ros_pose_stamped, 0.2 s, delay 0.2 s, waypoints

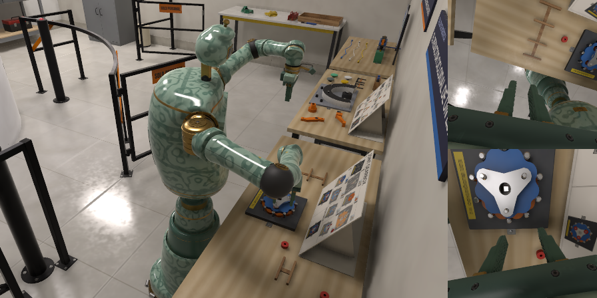R 367 -186 112, 1 0 -100, 98 -18 1, 53. L 400 251 350, 0 0 -100, -31 -95 0, 22. Base. Camera 166 -1167 968, -3 84 -54, 100 6 4
right_pose: {position: {x: 0.3674, y: -0.1859, z: 0.1125}, orientation: {x: 0.767, y: 0.642, z: 0.005, w: 0.003}}
right_gripper: {position: 0.0526}
left_pose: {position: {x: 0.3996, y: 0.2507, z: 0.3498}, orientation: {x: -0.988, y: 0.156, z: -0.002, w: 0.000}}
left_gripper: {position: 0.0218}
base: {forward: 0.0000, left: 0.0000, turn_left: 0.000}

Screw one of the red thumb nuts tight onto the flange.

right_pose: {position: {x: 0.3748, y: -0.2804, z: 0.1040}, orientation: {x: 0.471, y: 0.882, z: 0.002, w: 0.006}}
right_gripper: {position: 0.0392}
left_pose: {position: {x: 0.3990, y: 0.2506, z: 0.3492}, orientation: {x: -0.988, y: 0.155, z: -0.002, w: 0.006}}
base: {forward: 0.0001, left: -0.0002, turn_left: 0.001}
